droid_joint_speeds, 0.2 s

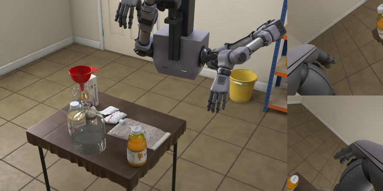R joints 138 -20 14 4 -114 22, 517 -38 662, 0 0 -100, 100 0 0, 96, tips 15 -12 123, 26 105 124, 5 106 125, -16 106 122, -40 102 103. L joints 6 127 122 -77 45 -143, 407 323 279, 0 0 -100, -100 0 0, 96, tips 15 12 123, 26 -105 124, 5 -106 125, -16 -106 122, -40 -102 103. Torso joints 318. Base. Camera 1831 642 1146, -78 -38 -50, -43 90 -1

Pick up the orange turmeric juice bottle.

[0.12, 0.01, -0.23, 0.03, 0.13, -0.01, 0.00, 0.000, 0.000, 0.000, 0.000, 0.000, 0.000, 0.000, 0.000, 0.000, 0.000, 0.000, 0.000, 0.000, 0.000, 0.000, -0.03, 0.04, -0.01, 0.02, -0.05, 0.00, 0.00, 0.000, 0.000, 0.000, 0.000, 0.000, 0.000, 0.000, 0.000, 0.000, 0.000, 0.000, 0.000, 0.000, 0.000, 0.000, 0.000, -0.089, 0.239, 0.24]
